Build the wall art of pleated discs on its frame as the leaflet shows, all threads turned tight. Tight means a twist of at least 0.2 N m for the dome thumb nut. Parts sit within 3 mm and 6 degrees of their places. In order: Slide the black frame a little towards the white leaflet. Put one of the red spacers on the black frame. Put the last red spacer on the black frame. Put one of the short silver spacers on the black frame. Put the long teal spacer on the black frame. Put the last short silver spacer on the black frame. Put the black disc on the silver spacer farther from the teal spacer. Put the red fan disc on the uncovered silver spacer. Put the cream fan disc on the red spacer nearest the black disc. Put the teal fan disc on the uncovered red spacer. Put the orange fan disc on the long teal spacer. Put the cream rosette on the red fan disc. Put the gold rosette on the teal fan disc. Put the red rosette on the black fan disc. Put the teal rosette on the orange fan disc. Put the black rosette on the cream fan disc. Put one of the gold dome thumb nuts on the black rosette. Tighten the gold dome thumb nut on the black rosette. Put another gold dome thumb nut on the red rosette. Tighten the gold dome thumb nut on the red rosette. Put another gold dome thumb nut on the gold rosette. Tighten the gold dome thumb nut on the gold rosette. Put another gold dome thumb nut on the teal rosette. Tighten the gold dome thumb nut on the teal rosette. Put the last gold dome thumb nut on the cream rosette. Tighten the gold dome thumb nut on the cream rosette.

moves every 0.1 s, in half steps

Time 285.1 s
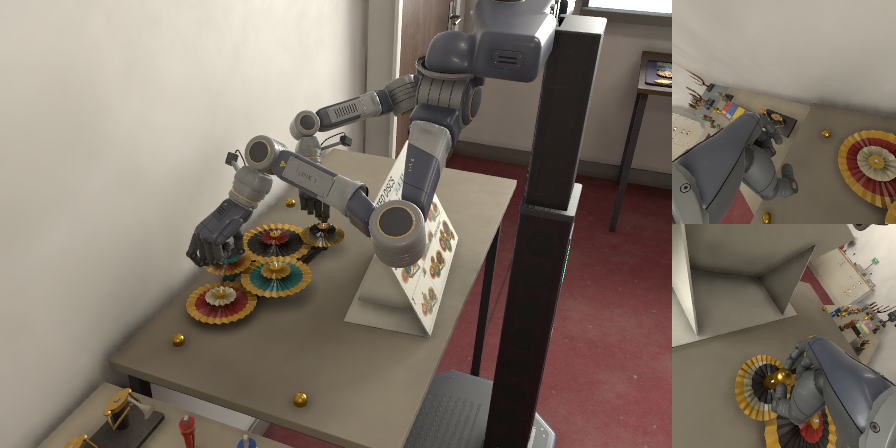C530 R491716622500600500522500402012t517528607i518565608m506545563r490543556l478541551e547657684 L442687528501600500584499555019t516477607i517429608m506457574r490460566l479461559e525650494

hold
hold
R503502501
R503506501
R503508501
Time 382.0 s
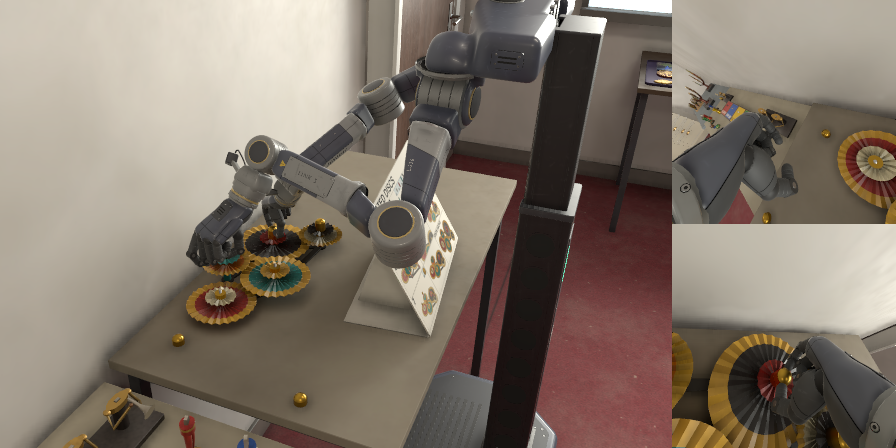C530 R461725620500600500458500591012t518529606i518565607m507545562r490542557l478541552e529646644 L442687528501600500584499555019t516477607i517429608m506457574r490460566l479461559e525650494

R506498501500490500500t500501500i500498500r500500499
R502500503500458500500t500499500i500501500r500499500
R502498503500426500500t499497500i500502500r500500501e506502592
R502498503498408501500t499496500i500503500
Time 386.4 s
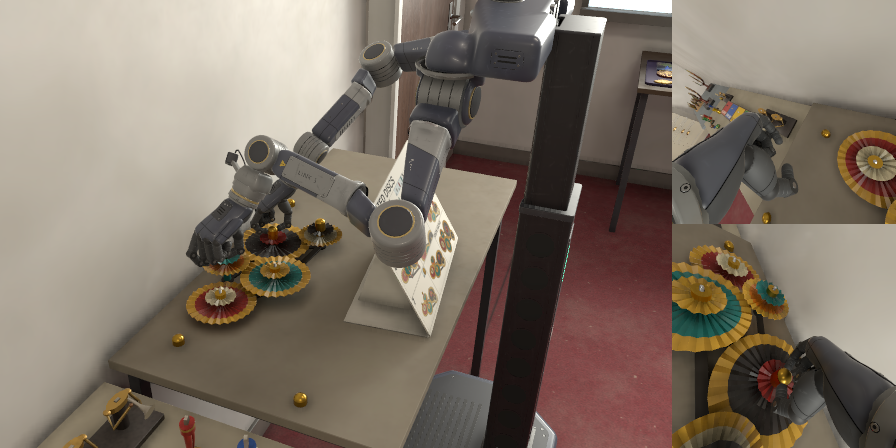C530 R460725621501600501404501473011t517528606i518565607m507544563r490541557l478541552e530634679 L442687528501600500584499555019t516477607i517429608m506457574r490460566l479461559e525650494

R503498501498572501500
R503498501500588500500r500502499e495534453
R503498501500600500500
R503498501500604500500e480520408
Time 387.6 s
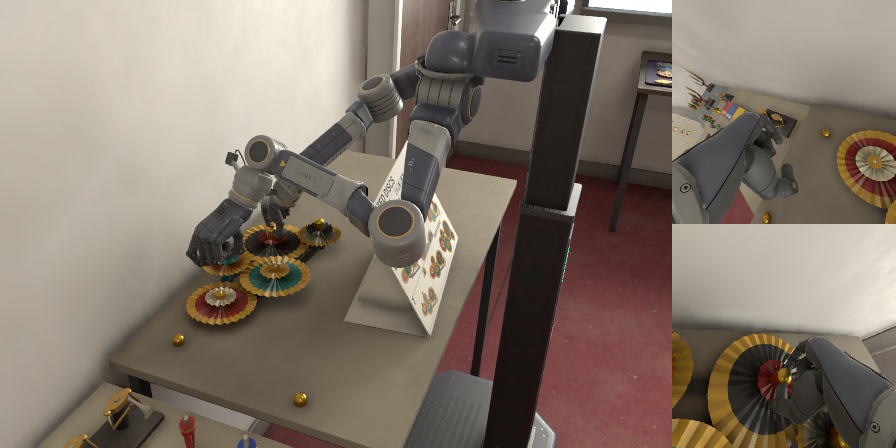C530 R460725620500600500457500590011t517528606i517565608m507545563r490543556l478542551e528644643 L442687528501600500584499555019t516477607i517429608m506457574r490460566l479461559e525650494

R507498503
hold
R507498503
hold
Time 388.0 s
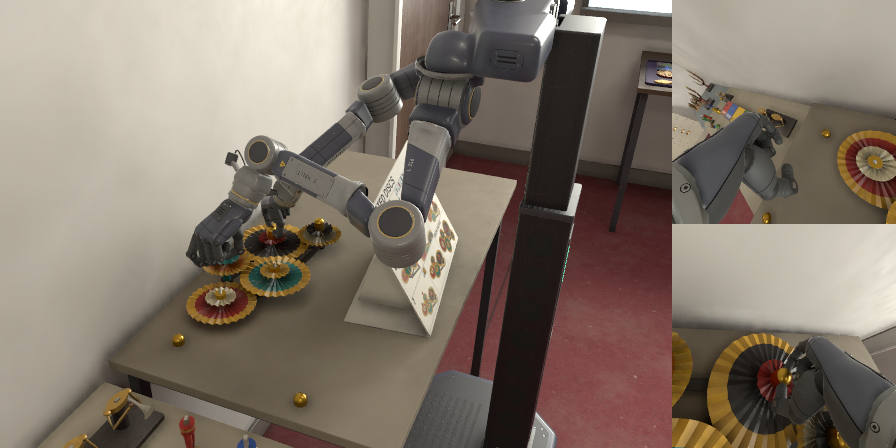C530 R460725620500600500457500590011t517529606i517565608m507545563r490543556l478542551e528644644 L442687527501600500584499555019t516477607i517429608m506457574r490460566l479461559e525650494

hold
Rt501505498i501496498
R506498501498490501500t500501500i500499500
R504498502498458501500t500499500i500501500e495496558
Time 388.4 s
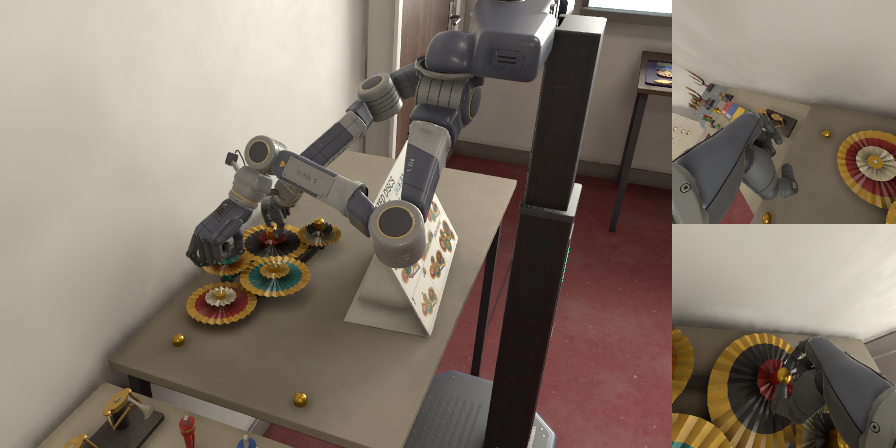C530 R460725620500600500450500587012t518528607i517566608m507545563r490543556l478542551e528644645 L442687527501600500584499555019t516477607i517429608m506457574r490460566l479461559e525650494

R502498503500426500500t499497500i499502500
R502498503500408500500t499496500i500503499e507490605
R501500502498398501500t499496500i500503500
R500500500499394498500e518480593
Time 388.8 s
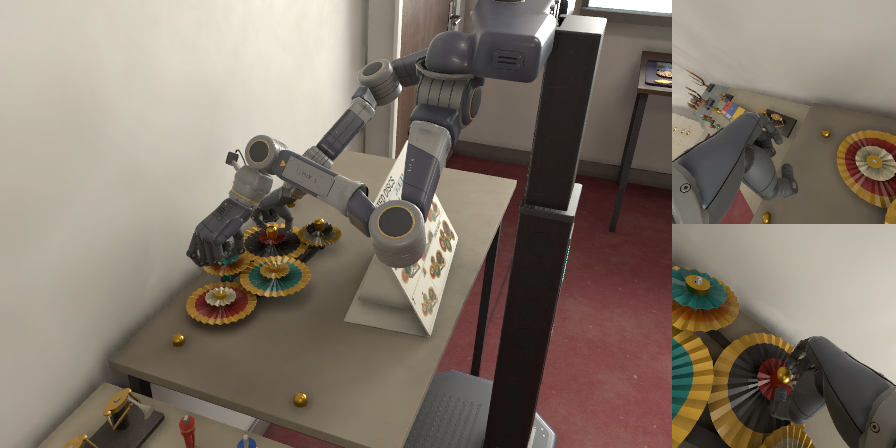C530 R460725621500600500409500542018t517524607i517569608m507545563r490543556l478542551e529642667 L442687528501600500584499555019t516477607i517429608m506457574r490460566l479461559e525650494

R502498499499396498500m500499503r500498502l500499502
R502498499498408501500i500501500m500499504r500498504l501498502e509470554
R500498500498426501500m500499504
R500498500498438501500i500500499m500500502l500500502
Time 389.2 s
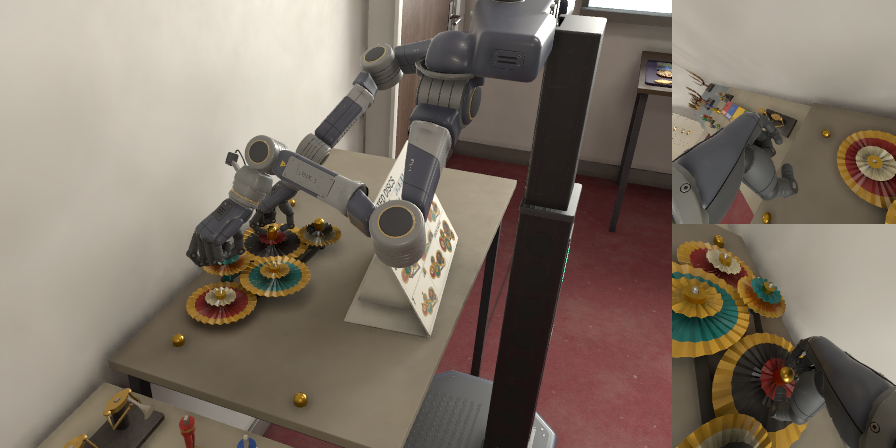C530 R460726620501600501403501474019t517523607i517571608m507543566r490541559l479540553e531636679 L442687528501600500584499555019t516477607i517429608m506457574r490460566l479461559e525650494

R500496500498450501500
R500496500498458501500
R500498500500462500500m500500502r500500501l501500501
R501498502500462500500m500500504r500499503l501499503
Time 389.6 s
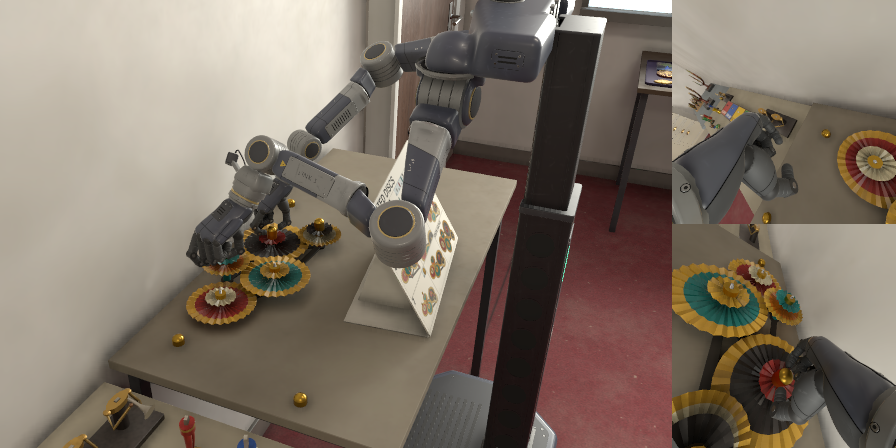C530 R460725620501600500417501444019t517523607i517571607m507543568r490541560l478540555e531635681 L442687527501600500584499555019t516477607i517429608m506457574r490460566l479461559e525650494

R503498501500456500500m500500505r500499505
R503498501500448500500m500500504l501499503
R503500498500440500500m500500503l500500502
R503500498501432502500r500500502
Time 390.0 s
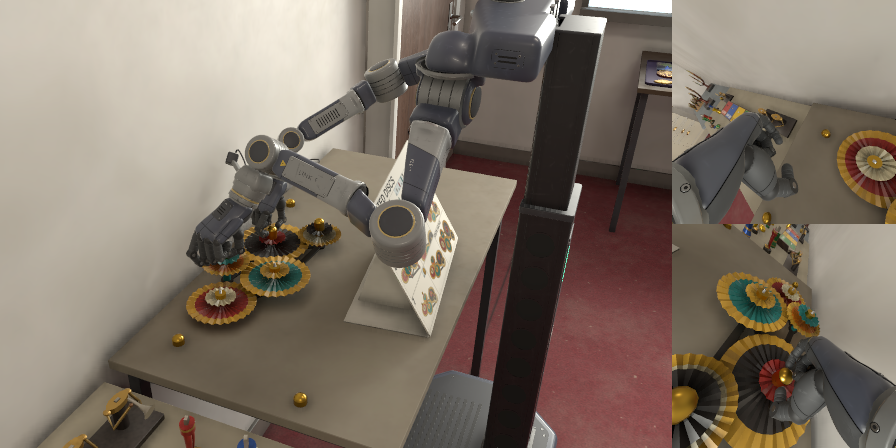C530 R459725620501600501450501414019t517523607i517571607m507543573r490540565l479539559e534645677 L442687528501600500584500555019t516477607i517429608m506457574r490460566l479461559e525650494

R505498497499448503500r500500501l500500501
R504498499498476501500
R504498502
hold
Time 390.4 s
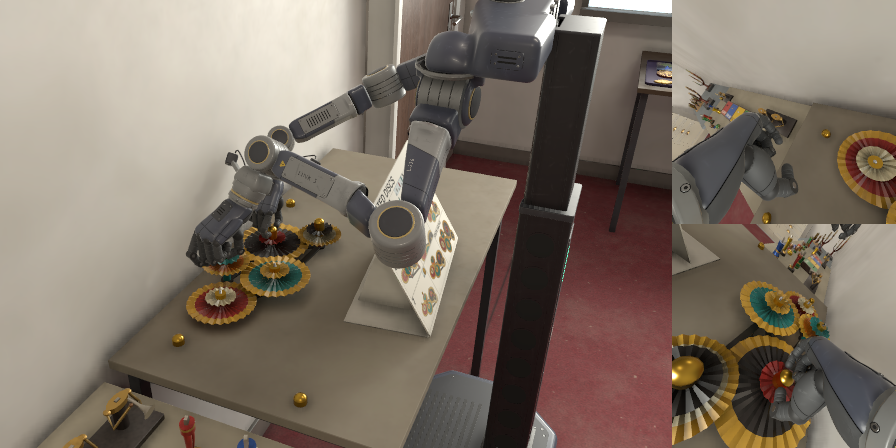C530 R460725620501600500465500406019t517523607i517571607m507543574r490540566l479539559e532646671 L442687527501600500584499555019t516477607i517429608m506457574r490460566l479461559e525650494

hold
hold
hold
R500498500
hold
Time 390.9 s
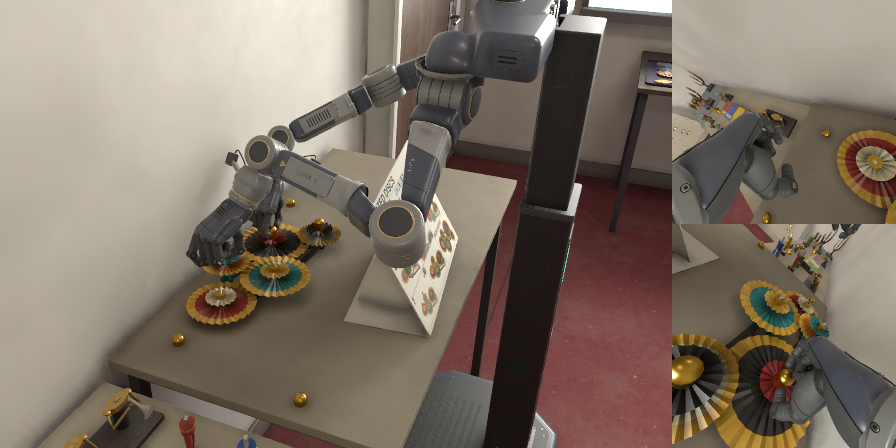C530 R459725620500600500465500406019t517523607i517571607m507543574r490540566l479539559e532646671 L442687528501600500584499555019t516477607i517429608m506457574r490460566l479461559e525650494

hold
R501500502500502500500t500502500i500499501
R499500503500504500500t501510500i501491501
R499498503500506500500t500503500i500499500
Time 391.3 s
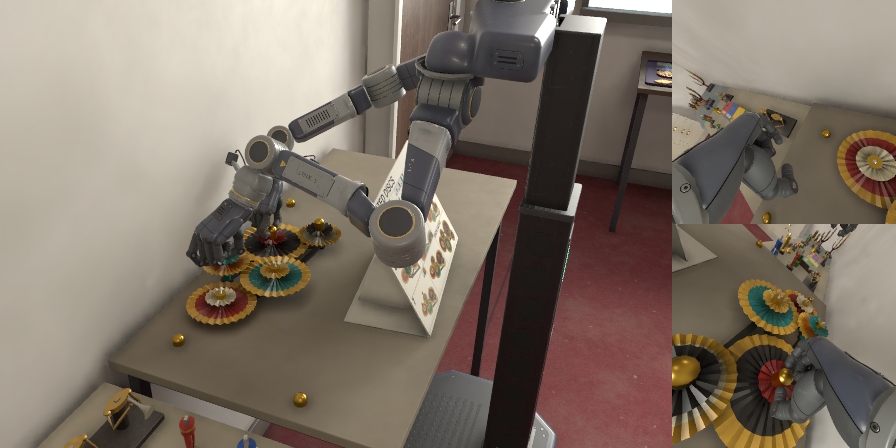C530 R459725620501600500464500407015t517526607i517568608m507543574r490540566l479539559e532646671 L442687528501600500584499555019t516477607i517429608m506457574r490460566l479461559e525650494

R501498502t500504498i500497498m500500499r500500498l500500499
R503498501500504500500t501505497i501495497m500500497r500500497l501500497
R503498501500510500500t501506497i501493497
R503498501501532502500t501507498m500500497r500500497l501501497
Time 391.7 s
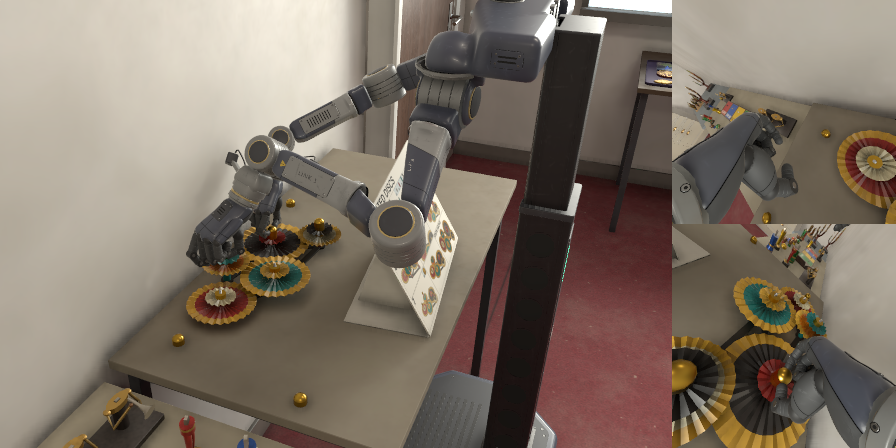C530 R458726620501600500459500409011t517529606i518566607m507543571r490540563l479539557e533646672 L442687528501600500584499555019t516477607i517429608m506457574r490460566l479461559e525650494

R504498502501556502500t501505499i501496499m500500497r500500497
R506496501498558501500t500504499i500497500m500500497l500500498
R504496499498552501500i500498500m500500497r500500497l500500498e493464522
R504498499500548500500t501502499m500500497l500500498
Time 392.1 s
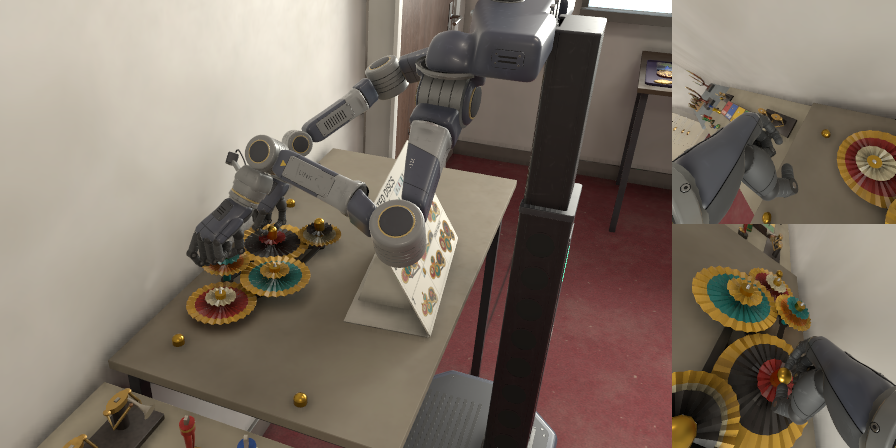C530 R459725621500600501427500432011t516529606i517566607m507543568r490540560l479540554e534642680 L442687528501600500584500555019t516477607i517429608m506457574r490460566l479461559e525650494

R503498501499544498500m500500497r500501498l500501498
R504498499499542498500t501503499m500501498
R504498499500542500500t501504499i500497499m500501498r500501499l500501499e493494493
R504498499500548500500t502505498i501496498r500501499l500501499
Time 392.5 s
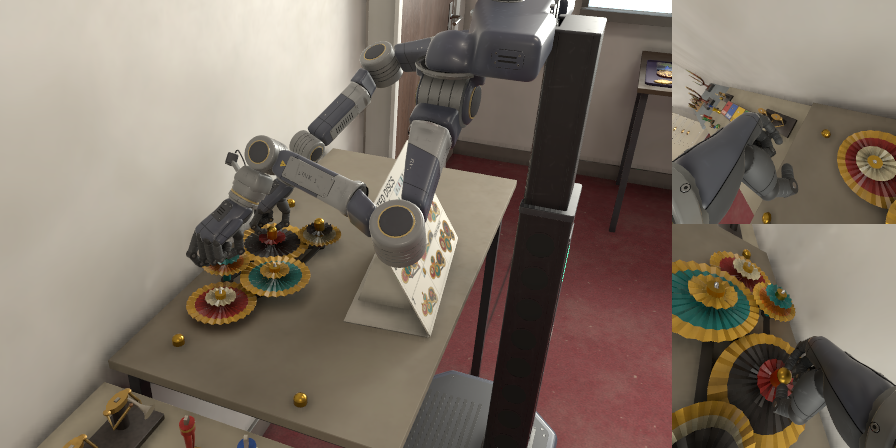C530 R459726621500600501409501458012t516529606i517566607m507544565r490541558l478541552e531635680 L442687528501600500584499555019t516477607i517429608m506457574r490460566l479461559e525650494

R504498499498560501500t502506498i501495498r500501498
R503498498500572500500t502507498i501494498m500501499
R503498498500588500500r499501499l500500499e493534449
R502498499500602500500t502507497
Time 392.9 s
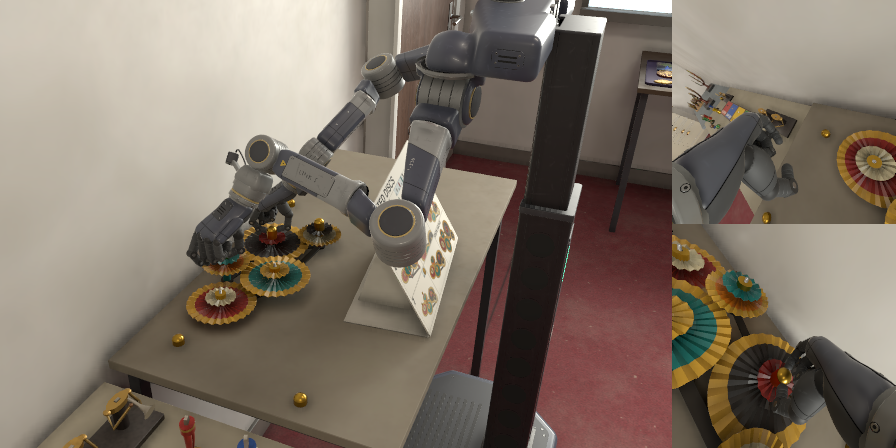C530 R459725621501600500400501500012t516529606i518565607m507545563r490542557l478542552e531642675 L442687528501600500584500555019t516477607i517429608m506457574r490460566l479461559e525650494

R502498499500608500500e480520405
R504498499502604499500t502508497r500501499
R504498499502596499500
R506500501502588499500
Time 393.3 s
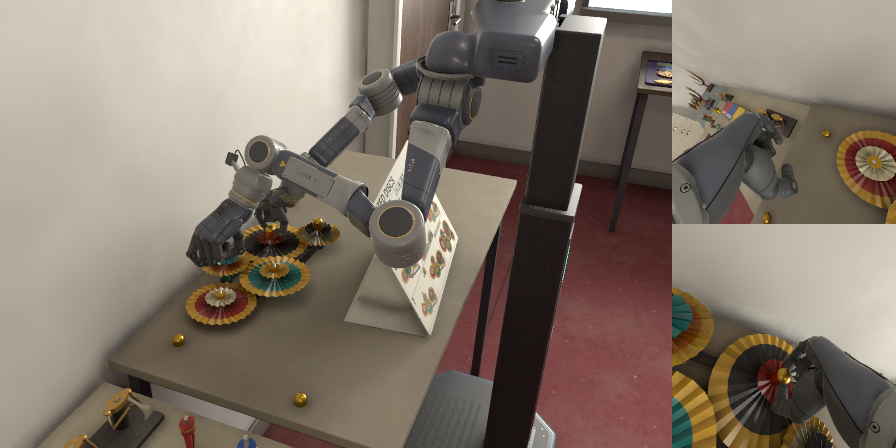C530 R459725620500600500434500575012t516529606i517565608m507545563r490543556l478542551e528646654 L442687527501600500584499555019t516477607i517429608m506457574r490460566l479461559e525650494

R508500502501562497500
R508500502499528498500
Rt502506498i501495498
Rt502503499i501497499
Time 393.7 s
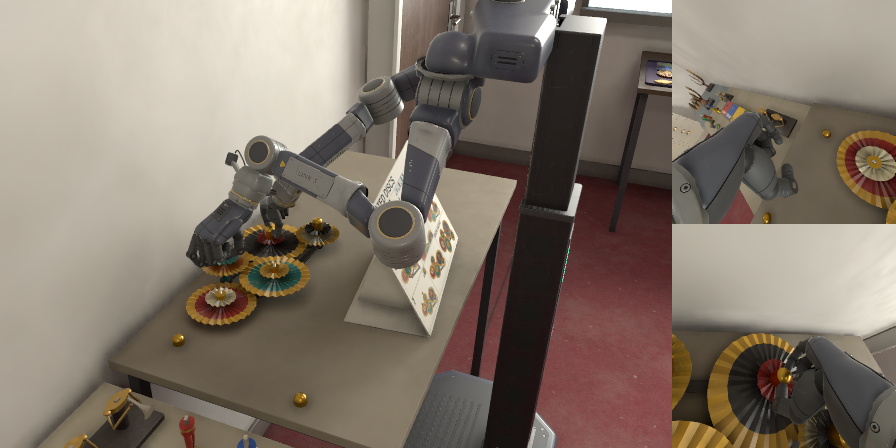C530 R459725620499600500457500590011t517529606i517565608m507545563r490543556l478542551e528645643 L442687527501600500584499555019t516477607i517429608m506457574r490460566l479461559e525650494

R507498503501502497500t501502499i500498499r500500501l501500501
Rm500499501
R504498502500500500500t500502499i500499499
R504498502500498500500t500501500i500499500m500500501r500500499l500500499
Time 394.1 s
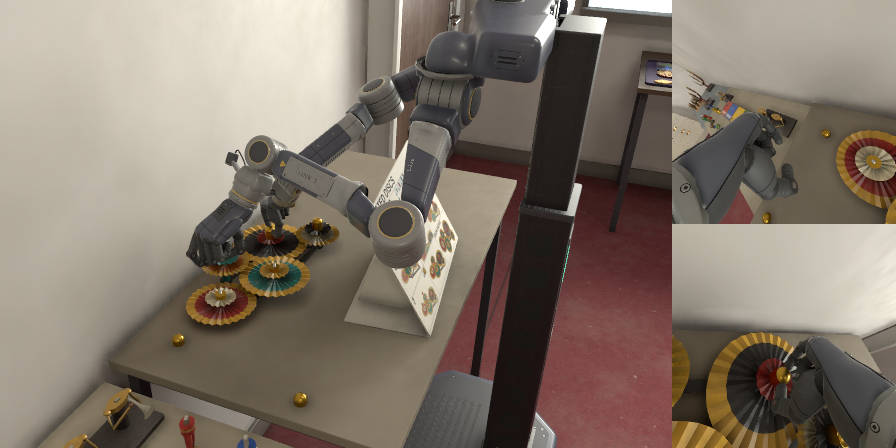C530 R460725620500600500458500591012t518529606i517566607m507545564r490543557l478542552e528645643 L442687527501600500584499555019t516477607i517429608m506457574r490460566l479461559e525650494

R504500502500488500500t500499500i500501500m500501499
R502498503500458500500t500497500i500502500e497498557
R502498503500430500500t500496501i500503500
R501498504498412501500t499496500i500504500e506492604
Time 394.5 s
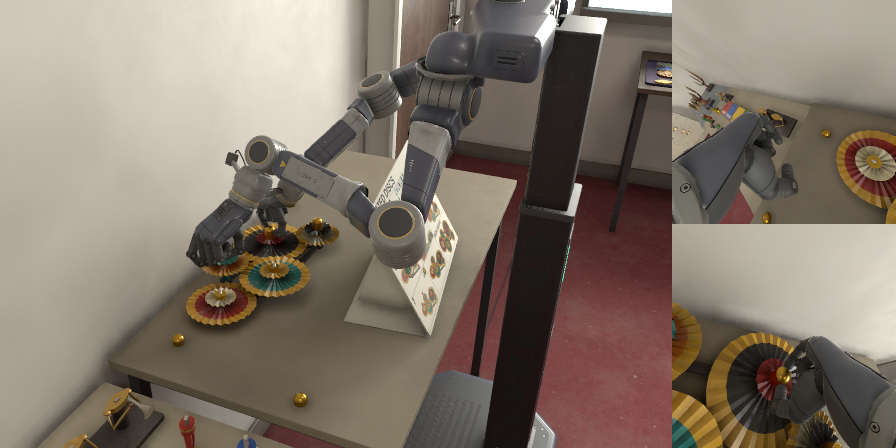C530 R460725620501600500439500579015t518527606i517568608m507546563r490543556l478542551e528645654 L442687527501600500584499555019t516477607i517429608m506457574r490460566l479461559e525650494

R501500502498402501500i500503500m500499502r500499502l500499501
R500498500498396501500m500499505r500499504l501498505
R502498499500396500500m500500506r500497505l500499504e518480579
R500498500500406500500m500500506r500499506l501498504
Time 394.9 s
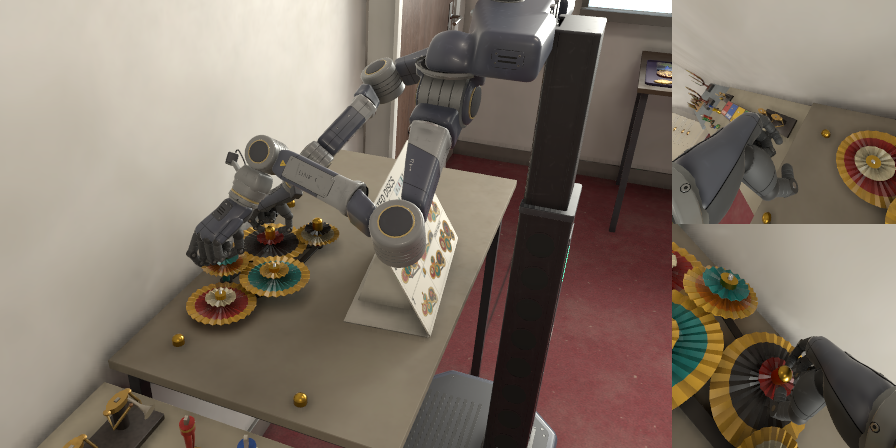C530 R460726621501600501400501506019t517523606i517571608m507545567r490541560l478540554e532642675 L442687528501600500584499555019t516477607i517429608m506457574r490460566l479461559e525650494

R500498500497422499500m500499505l501499504e501470535
R500498500497436499500m500499504r500501503
R498496501498448501500i499499500r500500502
R498496501499456503500
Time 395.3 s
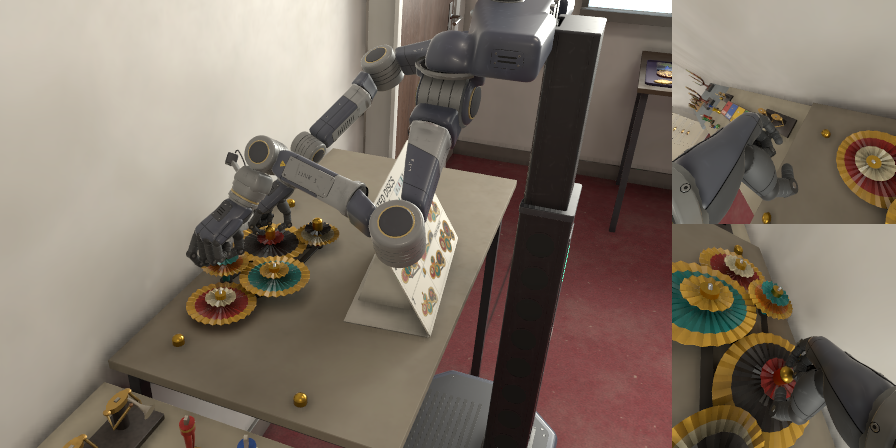C530 R459726620501600500410501457019t517523606i517571608m507544573r490541564l479539558e532637680 L442687528501600500584499555019t516477607i517429608m506457574r490460566l479461559e525650494

R501496502501458502500i500499500
R503498501500458500500r500500501l500500501
R504498499498454501500m500500501
R503498498498450501500
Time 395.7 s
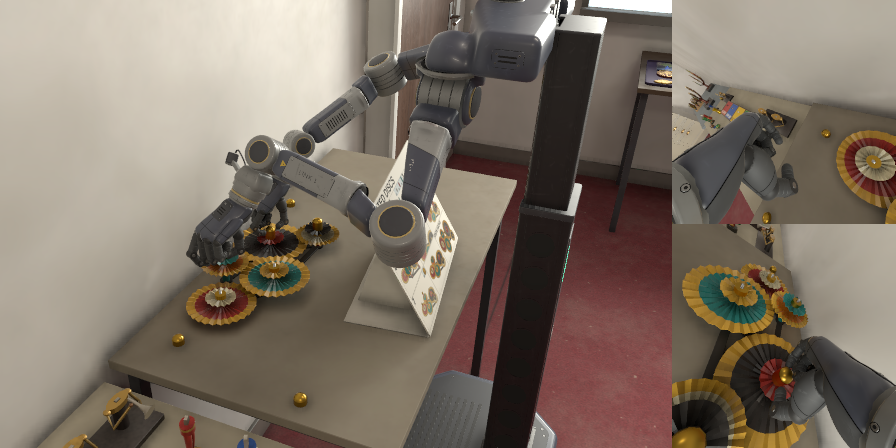C530 R459725620500600500428500430019t517523606i517570608m507544573r490540565l479539559e534642680 L442687528501600500584499555019t516477607i517429608m506457574r490460566l479461559e525650494

R502500499500442500500
R502500499502432499500
R503498498500448500500
R503496498499476503500
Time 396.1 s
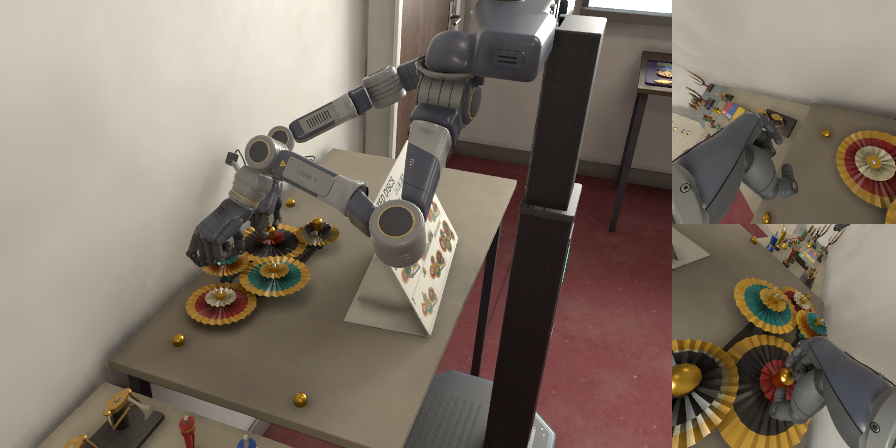C530 R458726620501600500463500407019t517523606i517570608m507544574r490541565l479539559e532647670 L442687527501600500584499555019t516477607i517429608m506457574r490460566l479461559e525650494

R504498502
hold
hold
hold
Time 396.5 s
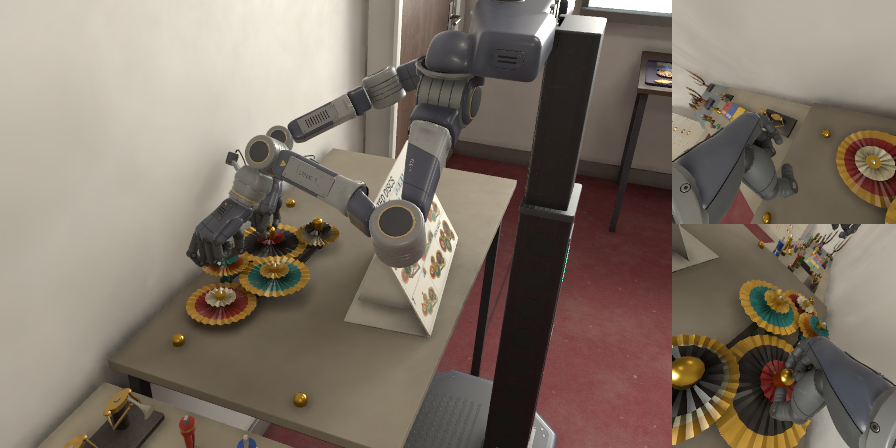C530 R459725620500600500466500406019t517523606i517570608m507544574r490541565l479539559e532647670 L442687528501600500584500555019t516477607i517429608m506457574r490460566l479461559e525650494

R498498501500504500500t501506500i501494500
R496498501500506500500t500508500i500496500
R497498499500504500500t500503499i500497499m500500499
R501496502500504500500t500503498i500496498m500500497r500500497l500501498
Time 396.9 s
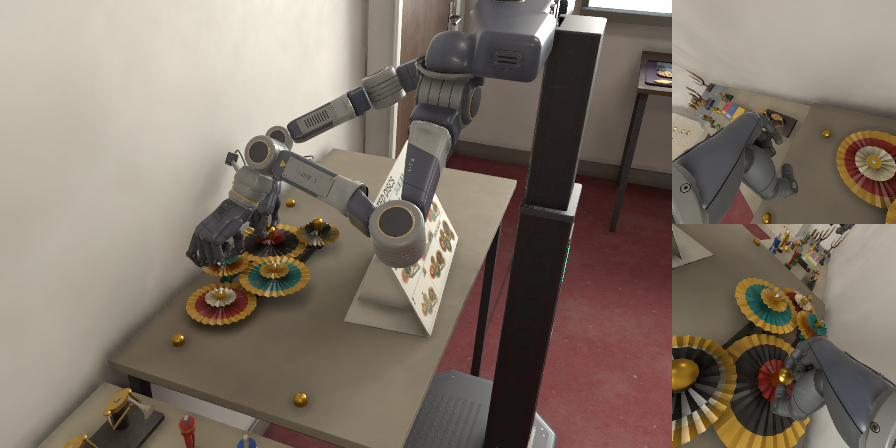C530 R458726620501600500463500407012t517528607i517567608m507544574r490541565l479539559e532647669 L442687528501600500584499555019t516477607i517429608m506457574r490460566l479461559e525650494

R503496501500506500500t500505497i501494497l501500497e499494506
R503498501500510500500m500500497r500500497l501501497e502494511
R501498502501532502500t501507498i501493498m500500497r500500497l501501498e509496532
R502498503501554502500m500500497l500500498
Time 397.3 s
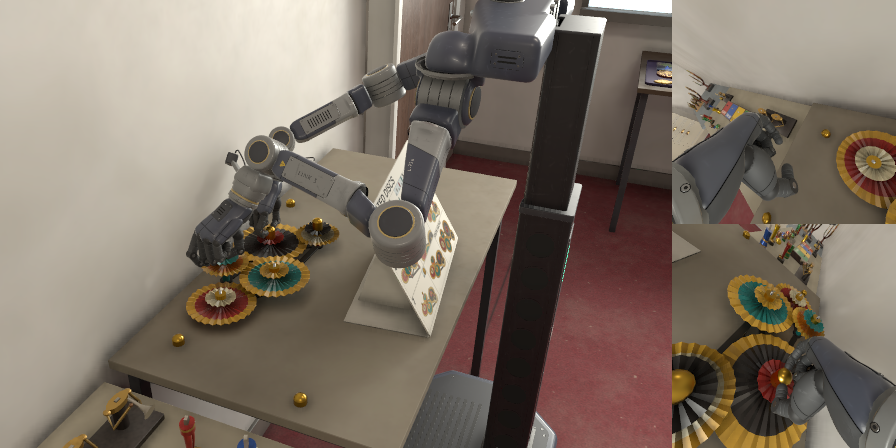C530 R457726620501600501452501413011t517528606i518565607m507544570r490541562l479540556e533646673 L442687528501600500584499555019t516477607i517429608m506457574r490460566l479461559e525650494

R504496502498558501500t501508498m500500497r500500497l500500498
R504498502497552499500m500500497l500500498e491458523
R503498501499548498500m500500497r500501497l500501498
R503498501500544500500e478452495
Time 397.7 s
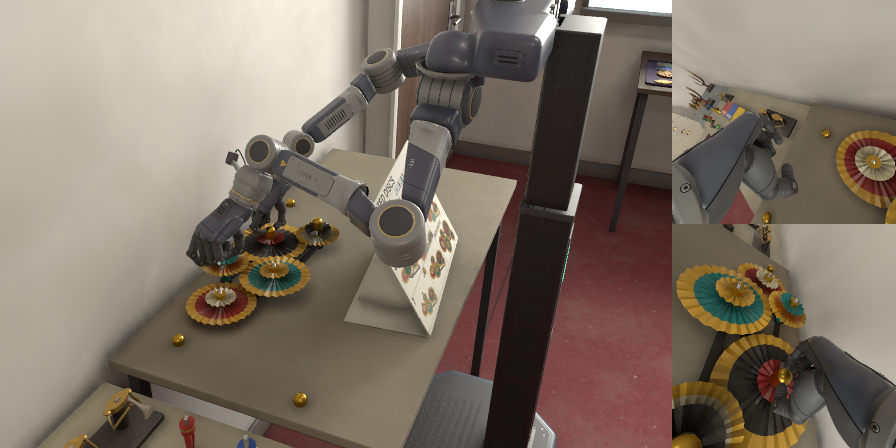C530 R458725620500600500421500438011t517529606i517565608m507544566r490541559l479540553e531637679 L442687528501600500584500555019t516477607i517429608m506457574r490460566l479461559e525650494

R504498499500542500500m500500497r500501498l500501498e489478495
R504498499499544498500
R506500501499550498500
R506500501500558500500m500501499r499501499l500501499
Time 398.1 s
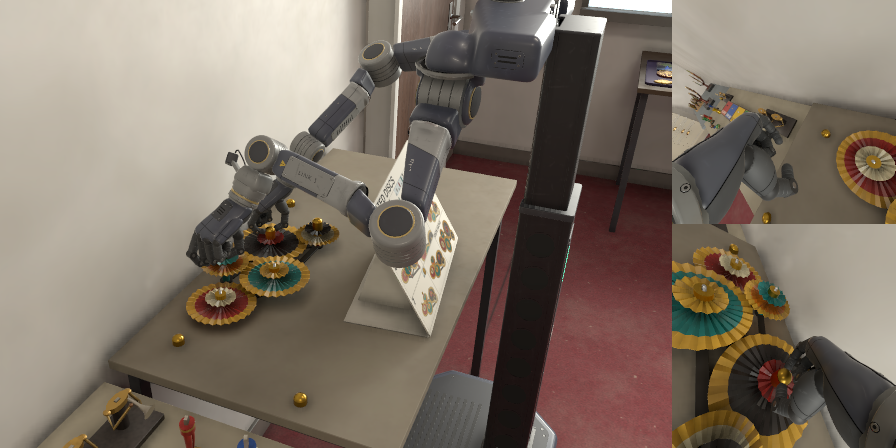C530 R458725620501600500405501467011t517529606i517565608m507544563r491542557l478541551e530634678 L442687528501600500584499555019t516477607i517429608m506457574r490460566l479461559e525650494

R504498499500570500500
R504498499500586500500
R503500501500598500500e487528429
R503500501500604500500
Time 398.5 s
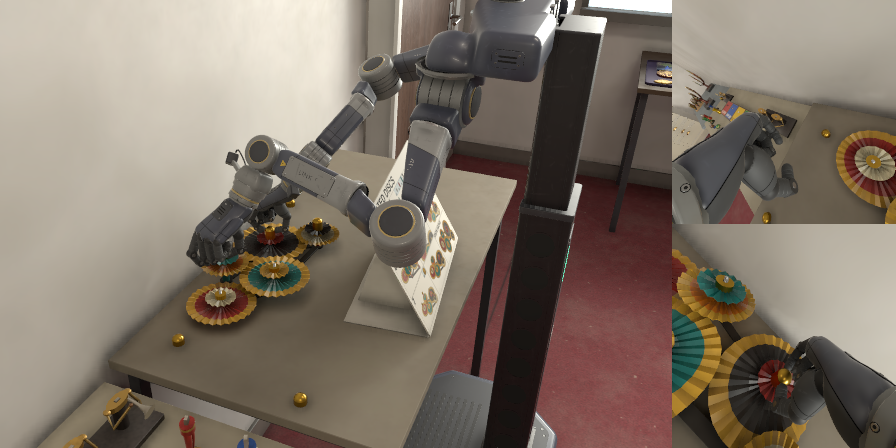C530 R458725620501600500404501528012t517528606i517565608m507545562r490542556l478542551e529641669 L442687528501600500584500555019t516477607i517429608m506457574r490460566l479461559e525650494

R503498501500604500500
R503500501502594499500e489508390
R503500501502584499500
R506498501500564500500
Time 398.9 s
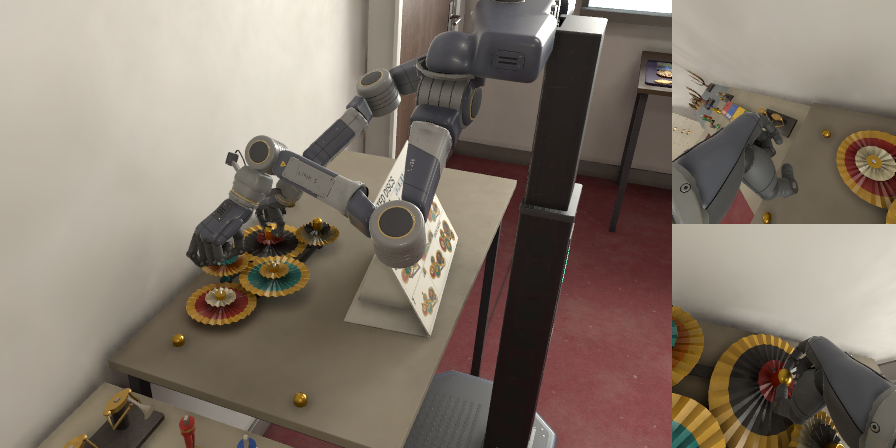C530 R459725620500600500439500579012t516528606i517565608m507545562r490542556l478542551e527643647 L442687527501600500584499555019t516477607i517429608m506457574r490460566l479461559e525650494

R507500503499532498500
R506500501501510497500
hold
hold
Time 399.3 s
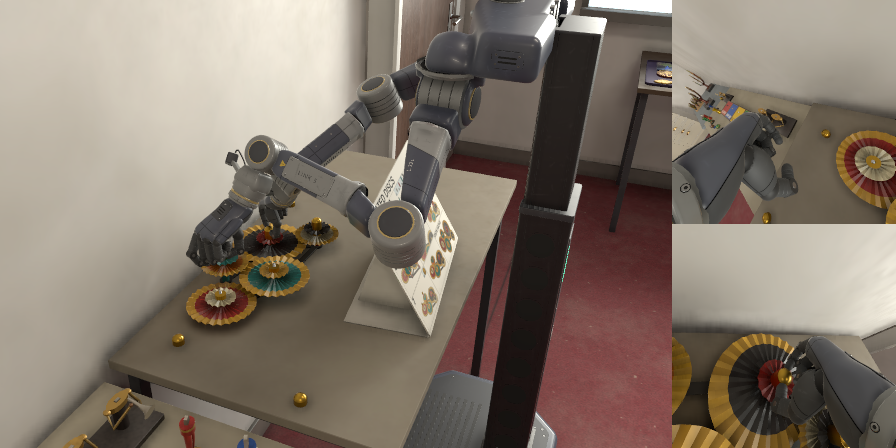C530 R459725620500600500458500591012t517529606i517565608m507545562r490542556l478542551e527643640 L442687528501600500584500555019t516477607i517429608m506457574r490460566l479461559e525650494

hold
R506498501500498500500t501504498i501496498
R504498502498490501500t500501500i500499500
R502498503498464501500t500498500i500501500
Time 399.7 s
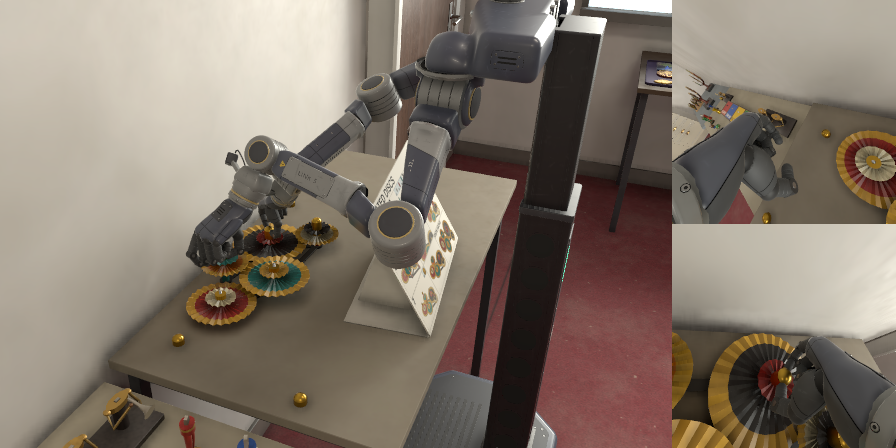C530 R459725620500600500455500589012t518529606i518566608m507545562r490542556l478542551e527644642 L442687527501600500584499555019t516477607i517429608m506457574r490460566l479461559e525650494

R502498503500436500500t499497500i499503500e498496585
R502500503500420500500t499496500i500504499
R499498503498406501500t499496501e509488602
R501498502498396501500t500497500i500502500m500499503r500499502l500499502
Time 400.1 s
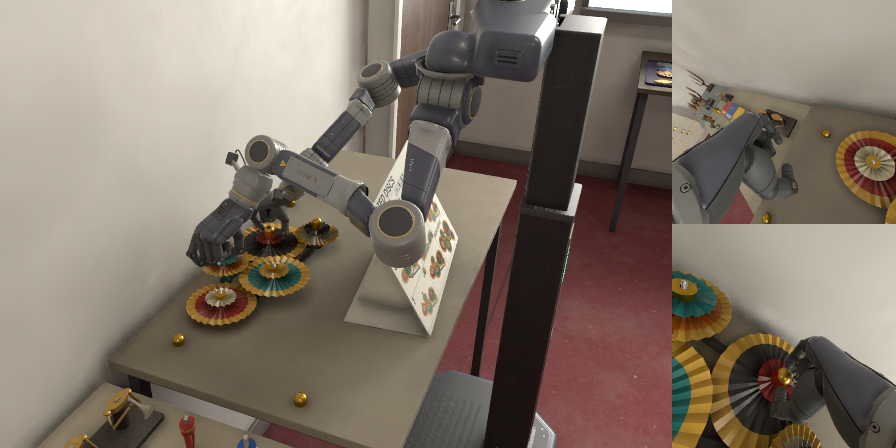C530 R458725621500600500408500540019t517524607i517570607m507545563r490542556l478542551e528642663 L442687528501600500584500555019t516477607i517429608m506457574r490460566l479461559e525650494

R501498502500394500500t500499500m500499506r500499504l500499503e516478586
R500498500500402500500m500500507l501498506
R499498498498420501500m500500506r500499506l501499504e503470537
R500498500497436499500m500500505l500500503
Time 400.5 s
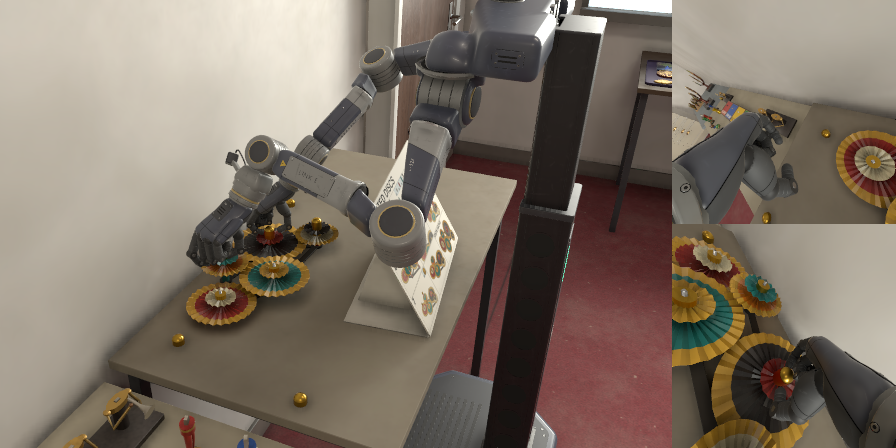C530 R458726620501600501404501474019t517523607i517570608m507544571r490541562l478540556e530637677 L442687528501600500584499555019t516477607i517429608m506457574r490460566l479461559e525650494

R498496501498448501500m500499504r500499505l500500502
R498496501498454501500r500500502
R501498502500458500500r500500502
R501496502500460500500l501500501
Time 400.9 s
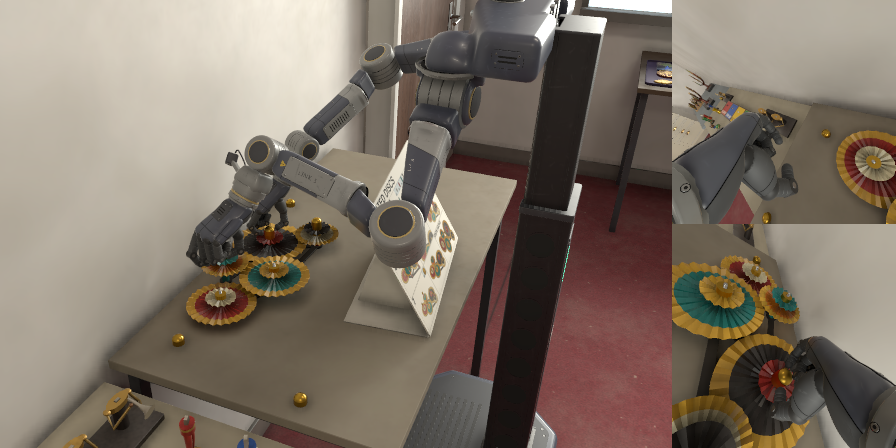C530 R458726620501600500418501443019t517523607i517570608m507543574r490540566l478540558e531636679 L442687527501600500584499555019t516477607i517429608m506457574r490460566l479461559e525650494

R503498501500458500500
R504498499498452501500
R503500498500442500500l500499501
R502500499501432502500
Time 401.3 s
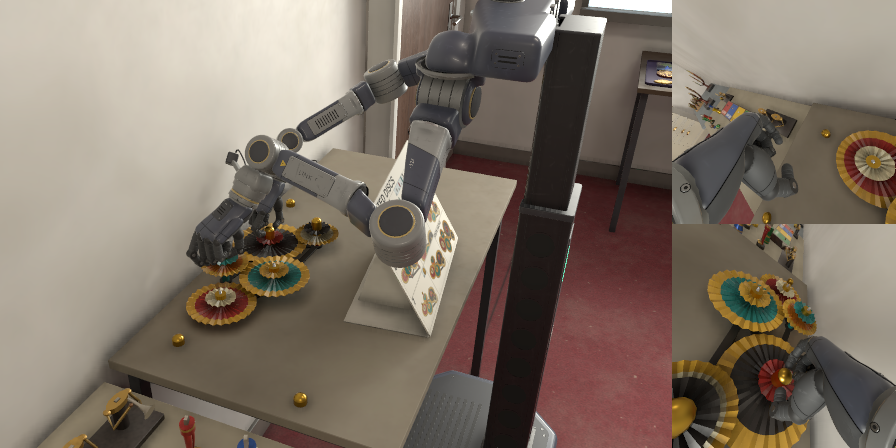C530 R457726620501600500446501416019t517523607i517570608m507543574r490540566l479539559e534645676 L442687528501600500584500555019t516477607i517429608m506457574r490460566l479461559e525650494

R503500498499438503500
R506498498498466501500
R504496499500488500500
R502496503501498502500
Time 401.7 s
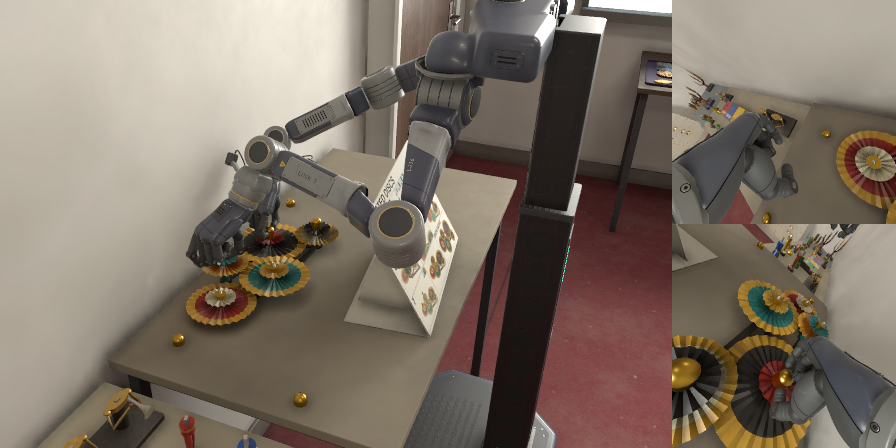C530 R458726620501600500466500406019t517523607i517570608m507543574r490540566l479539559e531646668 L442687527501600500584499555019t516477607i517429608m506457574r490460566l479461559e525650494

hold
R504500502
R503500501t501507500i501493500
R501500502500502500500t500507500i500498500
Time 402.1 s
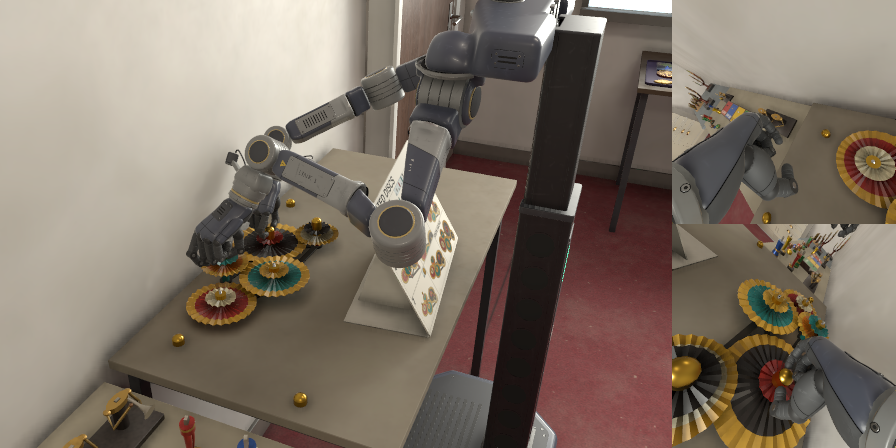C530 R457726620500600500466500406014t517526607i518567608m507543574r490540566l479539559e531646668 L442687528501600500584499555019t516477607i517429608m506457574r490460566l479461559e525650494

R501498502500504500500t500503499i500497499m500500499r500500499l500500499
R501498502500506500500t500504498i500496498m500500497r500500497l501500497
R503498501500506500500t500506497i501494497
R503498501500506500500m500500497r500500497l501501497
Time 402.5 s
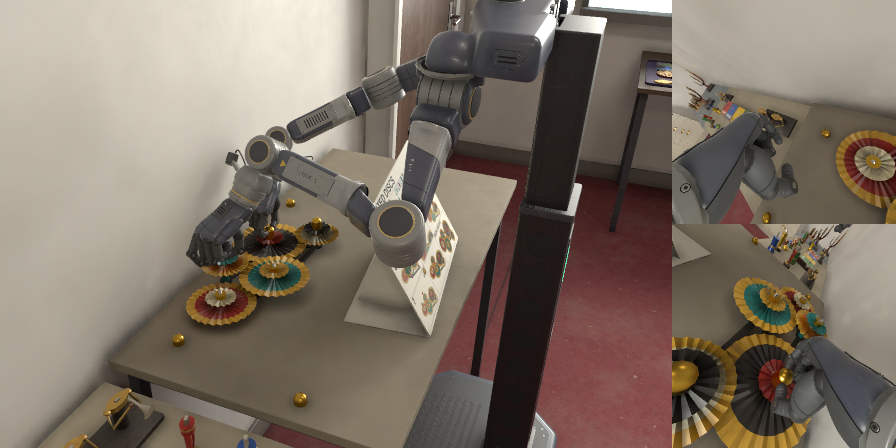C530 R457726620501600500462500407011t517528606i517566607m507543571r490540564l479539557e532646669 L442687528501600500584499555019t516477607i517429608m506457574r490460566l479461559e525650494

R501496502501516502500t500507498i501493498m500500497r500500497l501501497e502494518
R502496503501540502500t501507498m500500497r500500497
R502496503500558500500t501508497m500500497r500500497l500500498
R504498502500558500500m500500497r500501497l500500498e501472535
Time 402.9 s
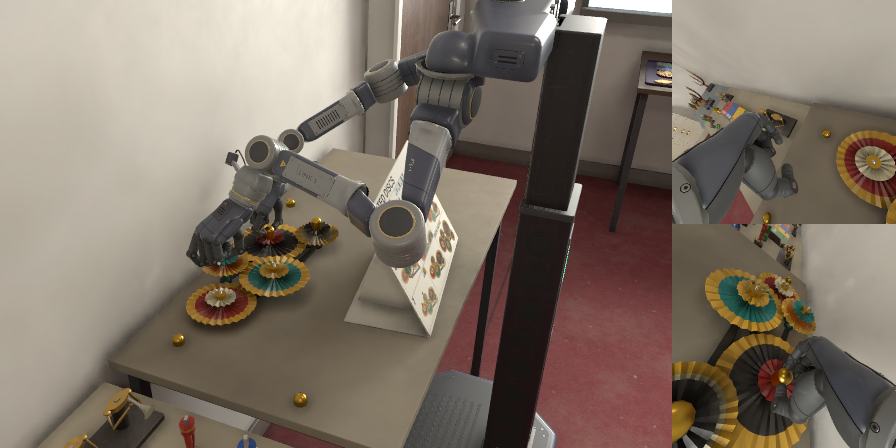C530 R457726620500600501435501424011t518529606i518565607m507543567r490540560l479540554e534645677 L442687528501600500584500555019t516477607i517429608m506457574r490460566l479461559e525650494

R504498502500552500500m500500497l500500498
R504498502500546500500
R504498502499544498500m500501498r500501498l500501499e483464497
R504498502497542499500
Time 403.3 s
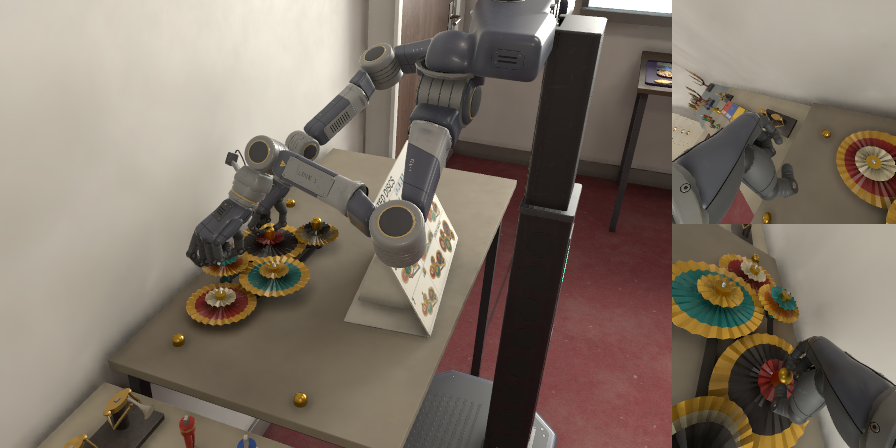C530 R457726620500600501415501447011t518529606i518565607m507544565r490541558l479540552e531636679 L442687527501600500584499555019t516477607i517429608m506457574r490460566l479461559e525650494

R504498502498542501500e493492493
R504498499499550498500m500501499r499501499l500501499e502518492
R506498501499560498500e508538487
R504498502500574500500
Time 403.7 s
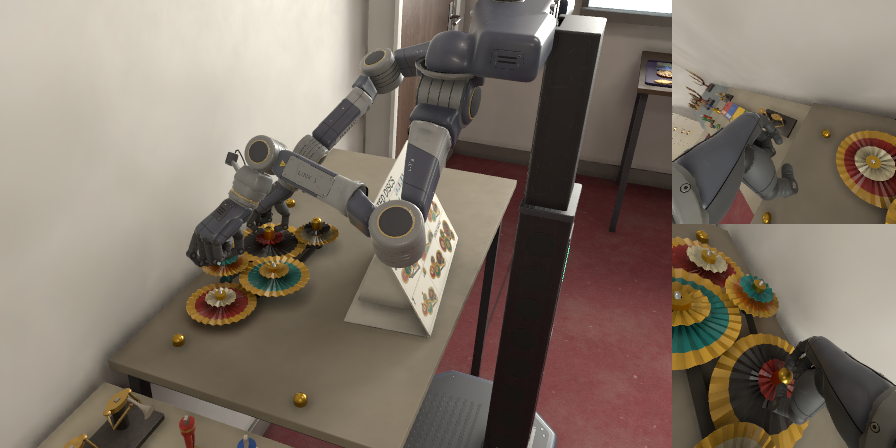C530 R458726621501600500401501489012t517529606i517565607m507545563r490542556l478542551e531638678 L442687528501600500584499555019t516477607i517429608m506457574r490460566l479461559e525650494

R504498502501592502500e493532445
R504498502501602502500
R503498501500606500500e481518402
R504498502500600500500
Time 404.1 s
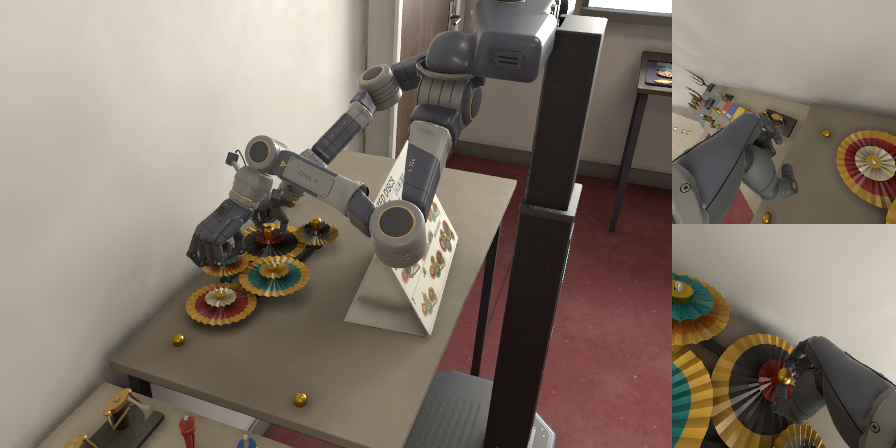C530 R458726620500600500420500560012t517529606i517565607m507545563r490542556l478542551e529644662 L442687527501600500584499555019t516477607i517429608m506457574r490460566l479461559e525650494

R502498503500588500500
R502498503500578500500
R504498502500554500500
hold
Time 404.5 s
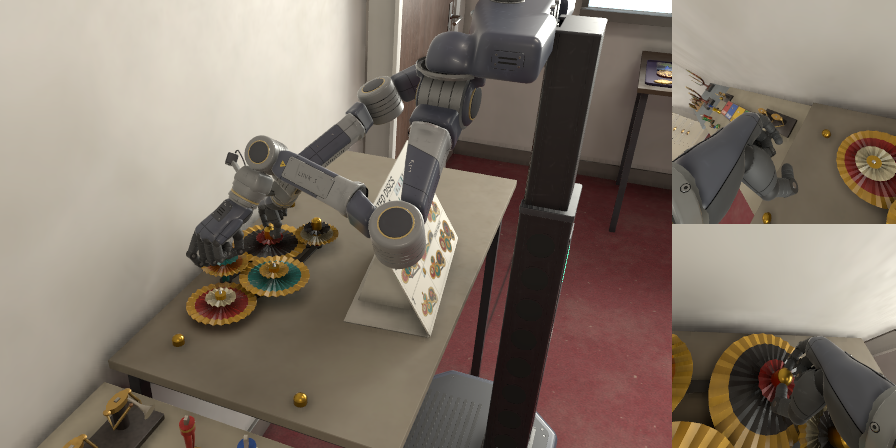C530 R458726620500600500457500590012t517529606i517565607m507545563r490542556l478542551e528645642 L442687527501600500584499555019t516477607i517429608m506457574r490460566l479461559e525650494

hold
R502498503500498500500t501507497r500501499
R502498503500492500500t500503499i500497499
R501498504500464500500t500499500i500501500r500499500e495496551
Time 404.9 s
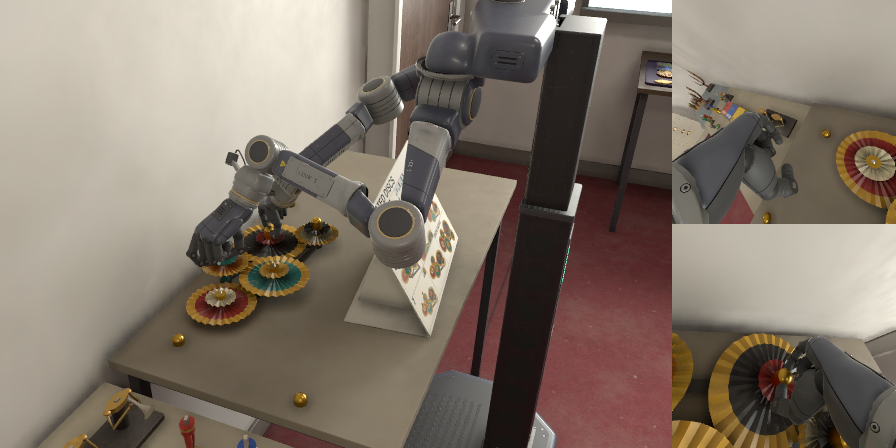C530 R458726620500600500452500588012t517528607i517565608m507545563r490543556l478542551e528645642 L442687528501600500584499555019t516477607i517429608m506457574r490460566l479461559e525650494

R501498504500436500500t500498500i500502500r500499500
R501498504500418500500t499497500i499503500
R501500504499406498500t499496500i500504500e512492605
R502500503497398499500
